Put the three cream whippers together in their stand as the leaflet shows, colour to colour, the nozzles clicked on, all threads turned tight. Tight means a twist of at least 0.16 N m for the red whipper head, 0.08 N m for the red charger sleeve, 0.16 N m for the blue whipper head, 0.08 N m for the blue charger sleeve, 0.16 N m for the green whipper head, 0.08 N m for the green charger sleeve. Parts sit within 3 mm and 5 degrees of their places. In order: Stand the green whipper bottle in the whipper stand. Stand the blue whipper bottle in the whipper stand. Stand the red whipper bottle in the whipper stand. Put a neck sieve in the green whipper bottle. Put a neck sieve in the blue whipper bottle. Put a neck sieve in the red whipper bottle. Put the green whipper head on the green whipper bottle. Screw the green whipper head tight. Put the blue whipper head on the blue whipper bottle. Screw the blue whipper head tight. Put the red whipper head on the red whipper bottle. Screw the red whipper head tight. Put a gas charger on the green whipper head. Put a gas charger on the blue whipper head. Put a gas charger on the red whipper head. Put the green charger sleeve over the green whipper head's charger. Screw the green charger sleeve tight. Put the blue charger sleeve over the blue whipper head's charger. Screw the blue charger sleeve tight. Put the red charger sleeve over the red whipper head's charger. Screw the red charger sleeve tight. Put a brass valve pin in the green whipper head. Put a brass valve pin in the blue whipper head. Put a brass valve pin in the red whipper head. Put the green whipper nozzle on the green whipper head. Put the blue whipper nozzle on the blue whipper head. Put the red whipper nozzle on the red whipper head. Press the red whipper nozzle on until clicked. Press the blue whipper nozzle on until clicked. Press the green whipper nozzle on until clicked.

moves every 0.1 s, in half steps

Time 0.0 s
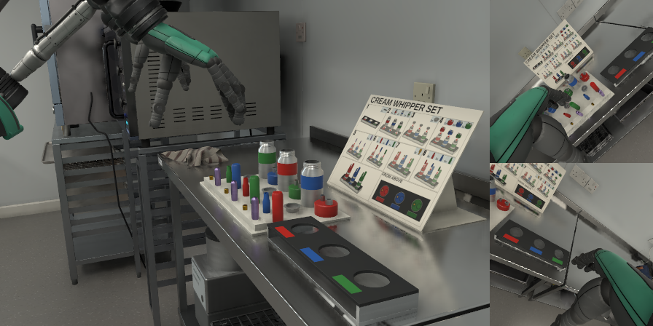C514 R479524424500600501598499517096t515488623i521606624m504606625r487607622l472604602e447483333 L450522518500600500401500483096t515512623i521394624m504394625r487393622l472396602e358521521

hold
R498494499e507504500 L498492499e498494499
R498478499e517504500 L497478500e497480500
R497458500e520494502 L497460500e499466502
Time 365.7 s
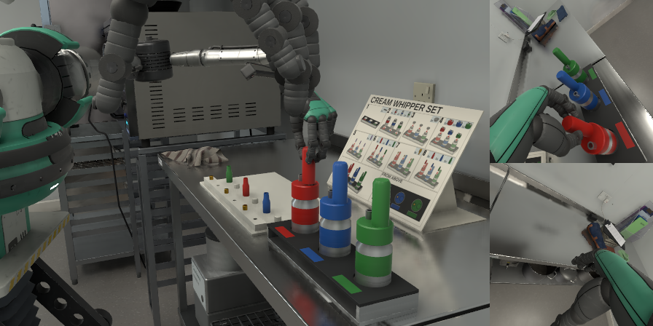C514 R492505326500600500599500486096t515488623i521606624m504606625r487607622l472604602e412511293 L529556484500600501463499593018t516470624i524437625m505436625r490459557l479460552e445507537

L503504499499618502500
L503504499499610502500r500498499l500499499
L501504498499594502500e571498418
L500502500499568502500
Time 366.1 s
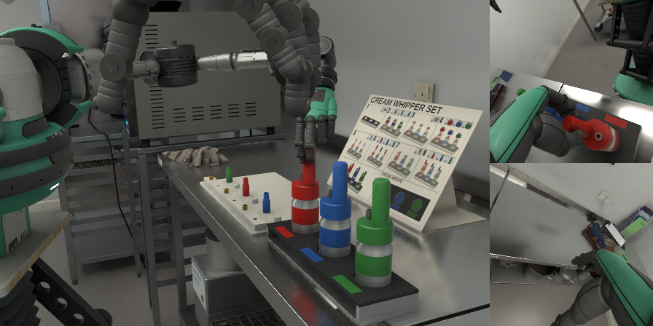C514 R492505326500600500599500486096t515488623i521606624m504606625r487607622l472604602e412511293 L529556484500600500536500593018t516470624i524438625m506436625r490457556l478458551e461509522

L500502500
L500502500501512503500
L499502502
hold
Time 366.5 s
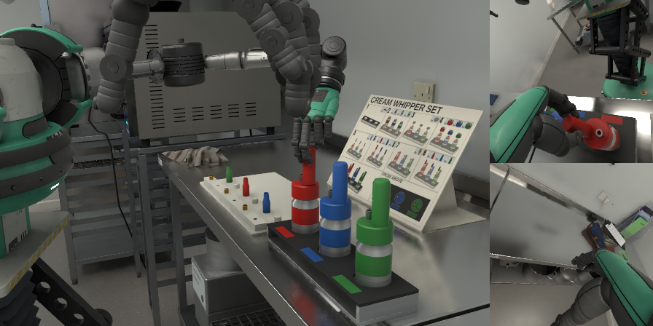C514 R492505326500600500599500486096t515488623i521606624m504606625r487607622l472604602e412511293 L529556484500600500550500587018t516470624i524438625m505436625r490457556l478458551e464509517

Lt499482494i498509497m500510496
Lt500493498i499503499m500504499
Lt500501500i500499500m500499500
hold
L500502500500496500500t500501500i500498500m500498500
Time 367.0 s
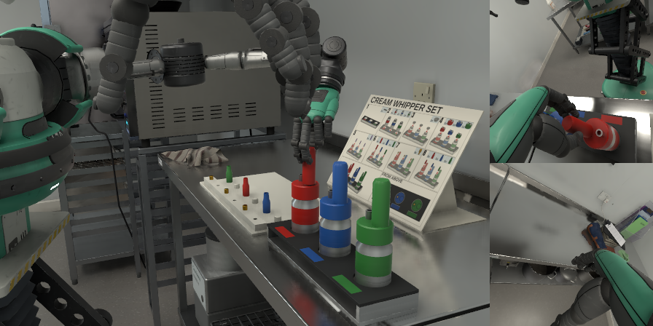C514 R492505326500600500599500486096t515488623i521606624m504606625r487607622l472604602e412511293 L529556484499600500550500587022t516472624i524436625m506435625r490457556l478458551e464509517

L500498500500478500500t500502500i500498500m500498500e483492523
L500490500502456501500t500504500i500496500m500496500
L499490502502424501500i500496500
L498492499501400498500
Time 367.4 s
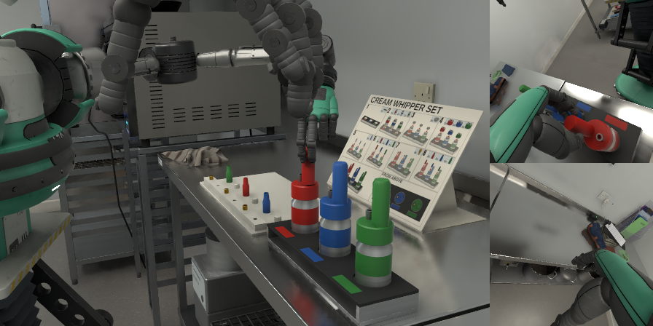C514 R492506326500600500599500486096t515488623i521606624m504606625r487607622l472604602e413511293 L529555484499600502515499599029t516476624i524431625m506431625r490457556l478458551e459508524

L497496501499386497500r500501502l500501501e412488584
L496496500498384499500r500502506l501502505
L497498501498386499500t499501500m501499500r500502504l500502504
L499498497498392499500i499499500r500503504l501502504
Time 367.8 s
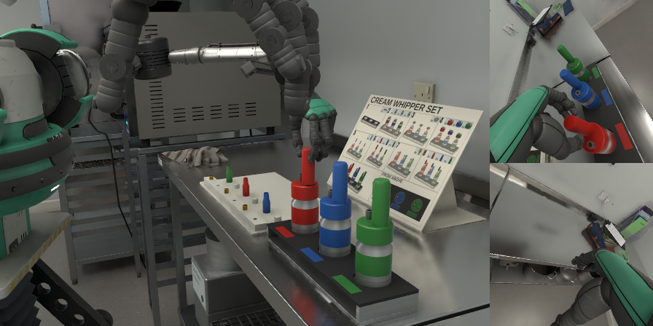C514 R492505326500600500599500486096t515488623i521606624m504606625r487607622l472604602e413512293 L529555484499600501440499580031t515476624i524431625m506430625r490459560l478460555e443505538

L500498496498398499500r500502504l500501504e459476521
L499500497498404499500
L500498500500404500500l500499503
L500500500500402500500r500500502l501500502
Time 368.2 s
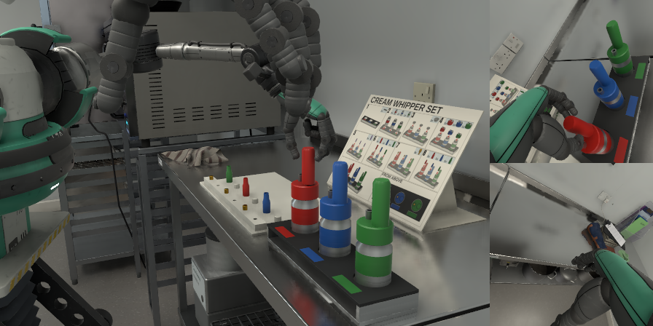C514 R492505326500600500599500486096t515488623i521606624m504606625r487607622l472604602e412511293 L528555484498600499403499526032t515477624i523430625m507430625r490461564l478461559e437501541

L501498498500398500500
L501500498502392501500r500499501e547470465
L503500499502386501500r500499501
L503498499503382499500
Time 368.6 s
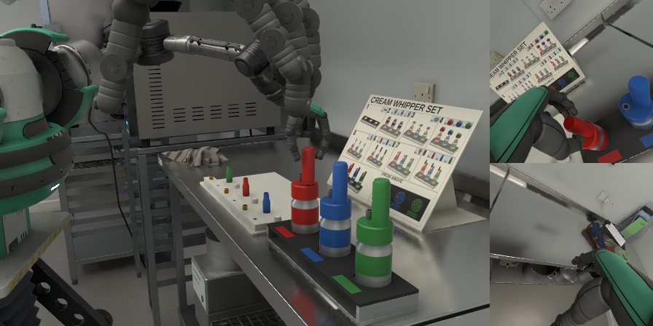C514 R492506326500600500599500486096t515488623i521606624m504606625r487607622l472604602e412511293 L528555484499600498411498454032t515477624i523430625m507430625r490460566l479461560e444496535

L503498499502382501500e579476425
L500500500502396501500
L500500500502414501500
L498500499501446503500
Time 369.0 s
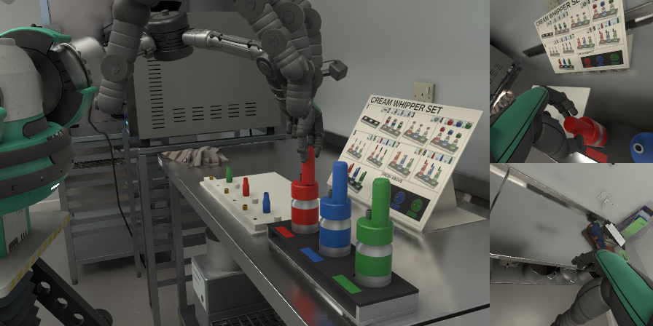C514 R492506326500600500599500486096t515488623i521606624m504606625r487607622l472604602e412511293 L529555484501600499459500409032t515477624i523430625m507430625r490460566l479461560e457493522

L500500500501476503500
hold
hold
hold
L498498499t500497500i500503500m500504500
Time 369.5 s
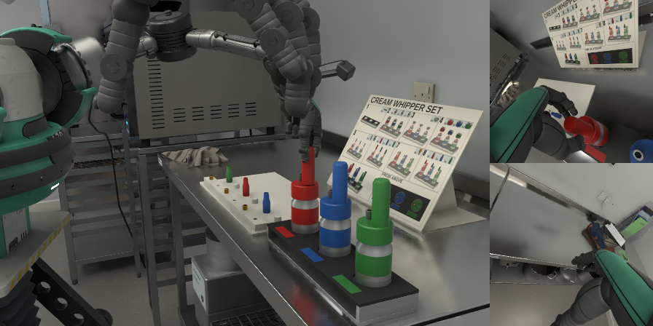C514 R492505326500600500599500486096t515488623i521606624m504606625r487607622l472604602e412511293 L529555484500600500464499407032t515477624i523430625m507430625r490460566l479461560e459494520

L497498501502502501500m500505500
Lt500497500i500503500m500505500
L499500502500500500500t500497500i500503500m500505500
Lt500497501i500503501m500505500
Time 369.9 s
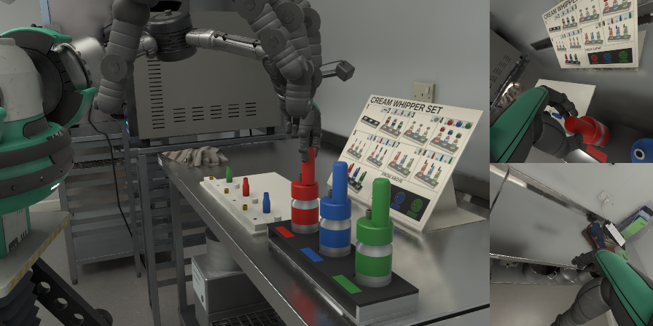C514 R492505326500600500599500486096t515488623i521606624m504606625r487607622l472604602e412511293 L529555484499600500463500407024t515473624i523433625m507435625r490460566l479461560e459494520

L500500500500504500500i500503501m500501500
L500502500500522500500t500502500i500504500e489494512
L498506499500546500500t500498499i500502499m500502499
L498508499500578500500t501489497i500505498m499507498r500500499l500500499
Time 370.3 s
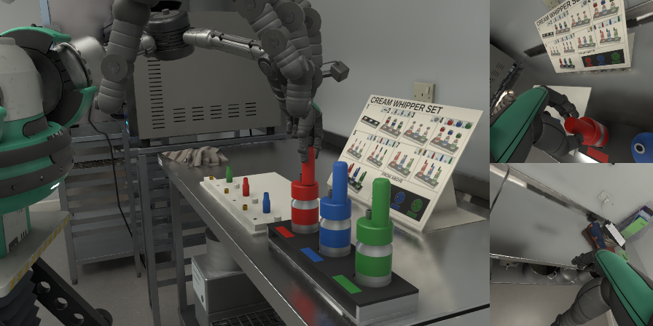C514 R492505326500600500599500486096t515488623i521606624m504606625r487607622l472604602e412511293 L529555484499600500450500414023t515474624i524436626m507436625r490460566l479461560e457493523

L497508501500602500500t501480495i499508498m499510497r500500497l500500497e437516568
L498506503500614500500t501479494i499509498m499510497l501500497e426520571
L498506503498618499500t501478493i498510497m500510496r500500497
L497506501497614501500t501477492i498512496m500512495r500500497l501499497
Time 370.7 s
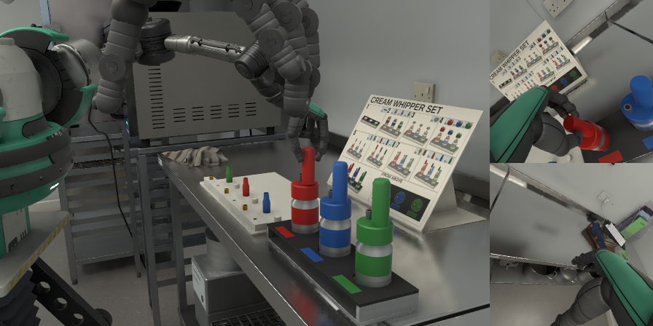C514 R492505326500600500599500486096t515488623i521606624m504606625r487607622l472604602e412511293 L528556484499600500404499470019t516471624i524436625m506437625r490460563l479461557e444497536

L497506501497610501500t502476491m500513494e446528539
L499506502500604500500i498512496r500500497
L501506503498598499500r500500497l500500498
L501506503497596501500
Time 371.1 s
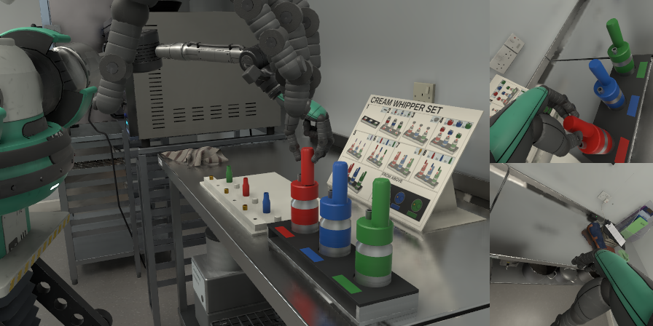C514 R492506326500600500599500486096t515488623i521606624m504606625r487607622l472604602e412511293 L528556484500600501409500541018t516470624i524437625m506437625r491460560l479460554e436502541

L501506503499596502500t501476492r499499497l500500498
L499506502499598502500
L500506500499606502500
L500506500499614502500r500499499l500499499
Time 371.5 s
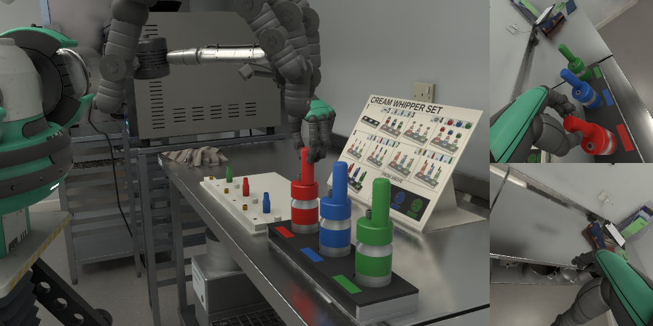C514 R492505326500600500599500486096t515488623i521606624m504606625r487607622l472604602e412511293 L529556484500600501454499589018t515471624i523437625m506437625r490459557l479460552e443506538

L500506500499618502500
L500506500499616502500
L500506500499602502500r500498499l500499499
L500506500501584503500e561500424
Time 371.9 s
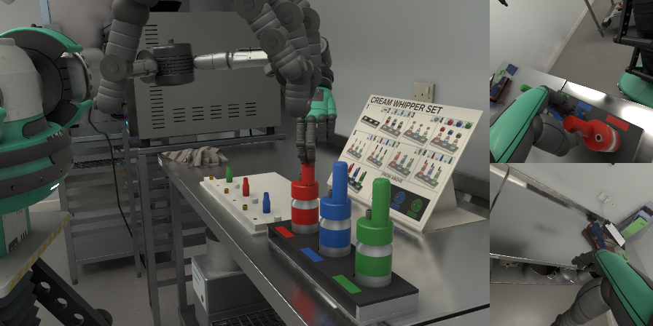C514 R492506326500600500599500486096t515488623i521606624m504606625r487607622l472604602e412511293 L529556484501600500529500596018t515471624i523437625m506437625r490458556l478459551e459509524

L497506501501550503500
L499504502501522503500
hold
hold
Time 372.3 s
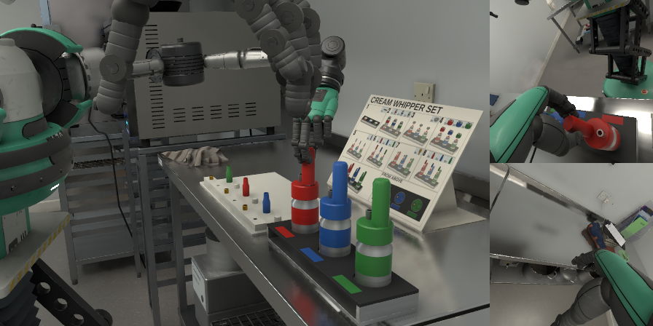C514 R492506326500600500599500486096t515488623i521606624m504606625r487607622l472604602e412511293 L529556484501600500550500586018t515471624i523437625m506438625r490457556l478458551e464509518

hold
L500500500500500500500
hold
hold
hold
L500500500500500500500
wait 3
L499502502501500503500t500481494i499509497m500509496
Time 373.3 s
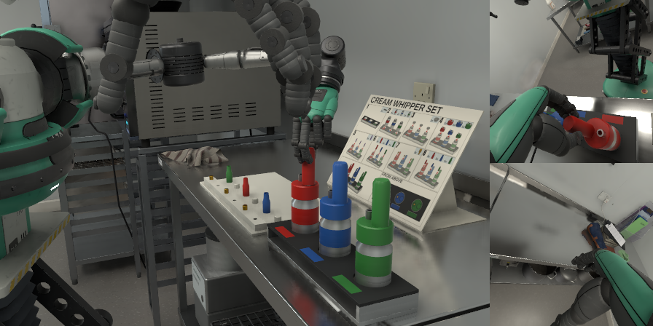C514 R492505326500600500599500486096t515488623i521606624m504606625r487607622l472604602e412511293 L529556484501600500550500586018t515471624i523437625m506438625r490457556l478458551e464508518

L499504502t500494498i500503499m500503499
Lt500501500i500499500m500499500
L499502502502496501500i500499500m500499500
L499498502502476501500t501502500i499498500m500498500
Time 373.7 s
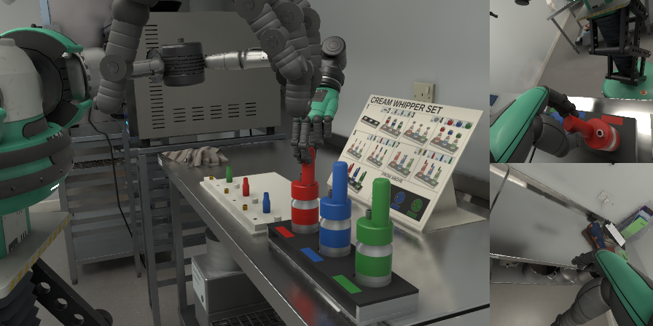C514 R492506326500600500599500486096t515488623i521606624m504606625r487607622l472604602e412511293 L529556484500600500550500587022t515473624i524435625m506436625r490457556l478458551e464509518

L499494502503452502500t500502500i500498500m500498500
L499492502502422501500t501505500i500494500m500494500r500501501l500501501
L499494502500398500500t500504500m500494500r500501502e426490580
L499496502498384499500t500502500i500497500m500496500r500502506l500501504
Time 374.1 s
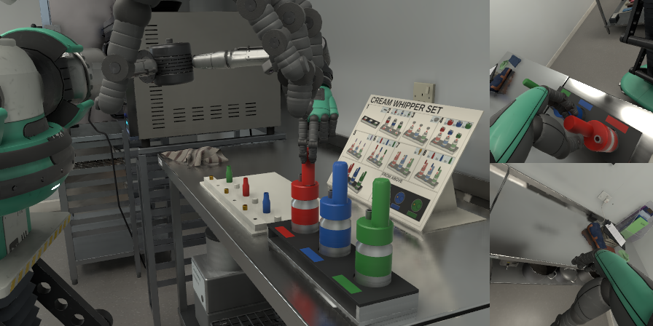C514 R492506326500600500599500486096t515488623i521606624m504606625r487607622l472604602e412511293 L529555484498600502504498600031t515477624i524430625m506430625r490458557l478459551e454508529

L497498501498382499500m500499500r500501504l500501503
L497498498498388499500r500503504l501501506
L499498497498394499500r500502503e439480535
L499498497498398499500r500501503l501501504
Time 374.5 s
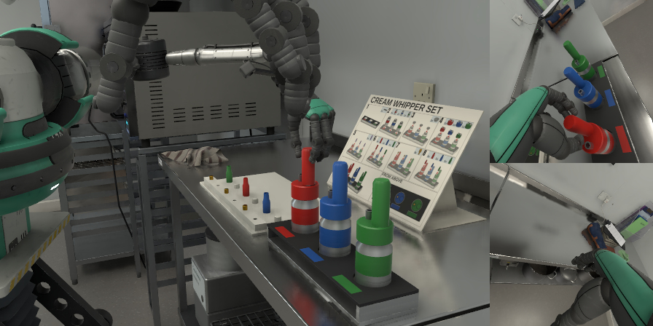C514 R492505326500600500599500486096t515488623i521606624m504606625r487607622l472604602e412511293 L528555484498600500432498574032t515477624i524430625m506429625r490461562l479460557e440505540

L499498497500400500500r500500502l500500502
L498500499500402500500r500500502
L500500500501400498500r500500502l500500501e509480491
L501500498501396498500r500499501
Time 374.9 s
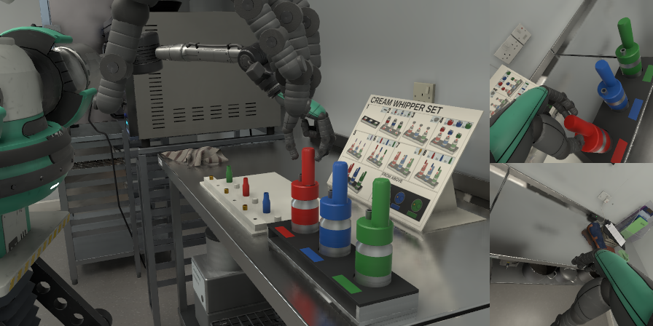C514 R492505326500600500599500486096t515488623i521606624m504606625r487607622l472604602e412511293 L528555484498600498401499515032t515477624i524430625m506429625r490461565l478461559e437501541

L503500499500390500500r500499501e550470464
L503498499502384501500
L502498501502382501500
L501500498502384501500e578478426
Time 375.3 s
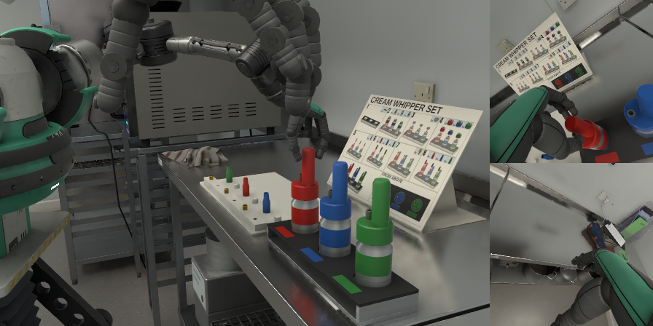C514 R492505326500600500599500486096t515488623i521606624m504606625r487607622l472604602e412511293 L528555484500600498419499442032t515477624i524430625m506429625r490460566l479461560e448496532

L501500498502400501500
L500500500502420501500
L498500499501452503500
hold
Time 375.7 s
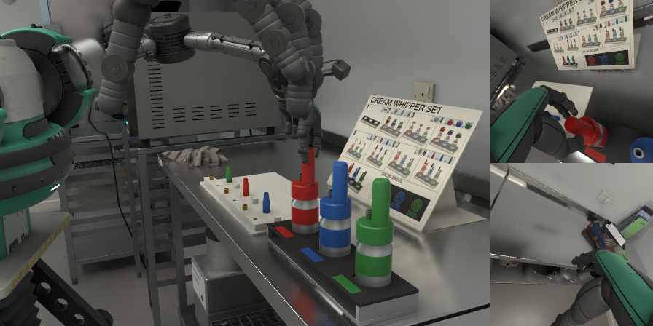C514 R492506326500600500599500486096t515488623i521606624m504606625r487607622l472604602e412511293 L529555484501600499462500407032t515477624i524430625m506429625r490460566l479461560e459495521

hold
hold
hold
L500500500501500503500t500496500i500505500m500505500
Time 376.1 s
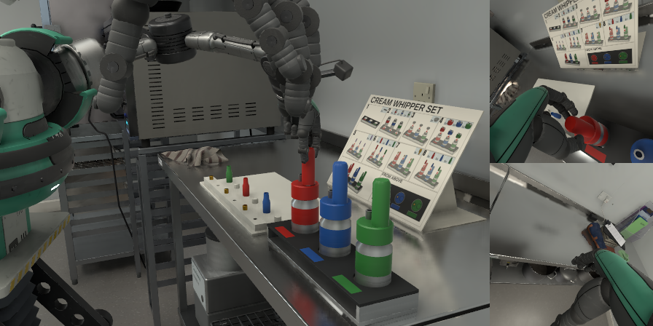C514 R492505326500600500599500486096t515488623i521606624m504606625r487607622l472604602e412511293 L528555484501600499463500407032t515477624i524430625m506429625r490460566l479461560e459495521

L501500498503500504500
Lt500496500i500505500m500505500
Lt500496500i500505500m500505500
Li500501500m500505500
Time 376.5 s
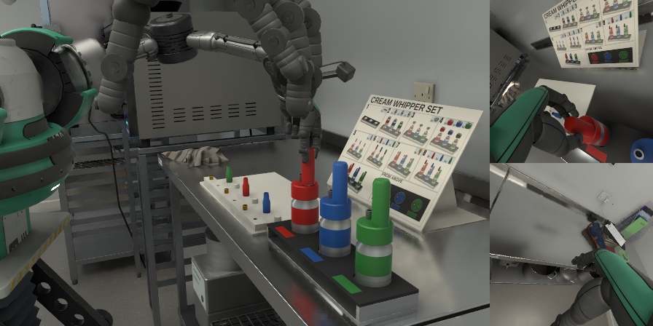C514 R492506326500600500599500486096t515488623i521606624m504606625r487607622l472604602e412511293 L529555484499600500463500407022t515473624i524435626m506435626r490460566l479461560e460495520

L500500500500504500500t500501500i500499500m500506500
L500502500500522500500t501492498i499505499m500504498r500500499l500500499
L500506500500548500500t501482495i499510497m500507496r500500497l500500497e473498533
L499508502498578499500t501484496i499508498m500505497l501500497
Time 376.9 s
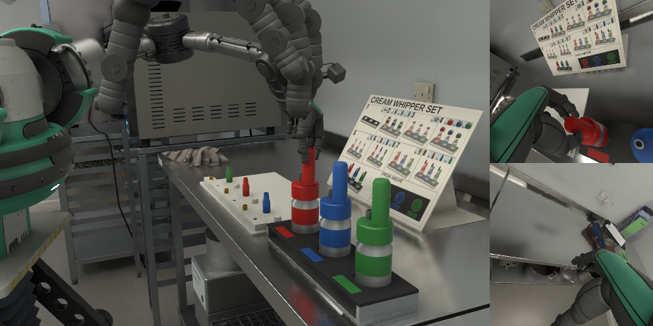C514 R492505326500600500599500486096t515488623i521606624m504606625r487607622l472604602e412511293 L529555484499600501444500417019t516471624i524437625m506437625r491460564l478461558e457495523

L498508503498602499500t500484495m500506497r500500497
L496508503500614500500t501482494i498508497m500507497r500500497l501499498e422518574
L499508502500618500500t501480494i498510497m500509497l501500498
L500508500500614500500t501478493i498512496m500510496r500500497l500500498
